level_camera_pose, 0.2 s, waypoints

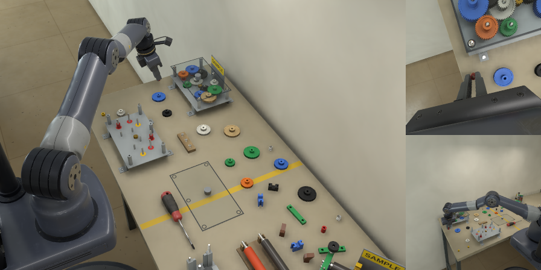R -178 1041 1396, 21 97 10, 44 0 -90, 11. Base. Camera 1907, 0 70 72, 100 1 0
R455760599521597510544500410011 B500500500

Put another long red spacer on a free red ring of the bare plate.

R453750593521597510544500410000
